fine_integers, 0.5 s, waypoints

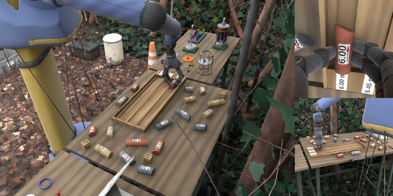R 733 -55 43, 11 -6 -99, -86 49 -12, 28, tips 0 -26 176, 15 24 178, -15 25 178. Base. Camera 606 -1410 953, -3 79 -61, 100 1 -4
73337,-5514,4251,-15483,26572,-1640,2779,0,-2568,17590,1517,2448,17793,-1517,2474,17760,0,0,0

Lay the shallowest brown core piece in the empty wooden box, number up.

73099,-5314,5619,-15600,26472,-1648,3660,0,-2948,17621,1517,2825,17815,-1517,2896,17795,15,30,6
